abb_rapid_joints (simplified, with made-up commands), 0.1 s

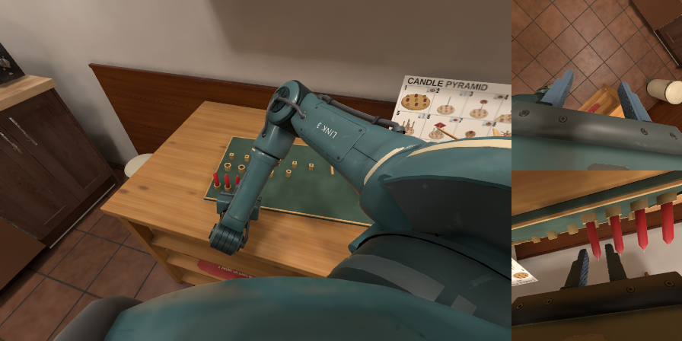R joints 84 17 -141 108 -149 113 160, 445 -252 69, 67 -68 -28, 71 70 1, 27. L joints 124 40 -112 97 -85 103 124, 485 274 343, 12 40 -91, 96 -27 0, 70. Torso joints 444. Base. Head -34 46. Camera 96 -45 553, 57 -39 -72, -56 -83 0
T_ROB_R: MoveAbsJ [83.8,17.0,-141.1,108.1,-148.8,112.6,160.0], v10, fine, tool0;
T_ROB_R: g_MoveTo 26.7;
T_ROB_L: MoveAbsJ [123.9,40.1,-111.7,97.0,-85.0,102.5,123.9], v10, fine, tool0;
T_ROB_L: g_MoveTo 69.6;
Set_torso [443.6];
Set_base [0.0,0.0,0.0];
Set_head [-34.3,45.9];

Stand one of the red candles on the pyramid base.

T_ROB_R: MoveAbsJ [84.1,18.4,-142.5,105.9,-150.4,109.2,159.0], v150, fine, tool0;
Set_base [-0.1,-0.1,0.0];
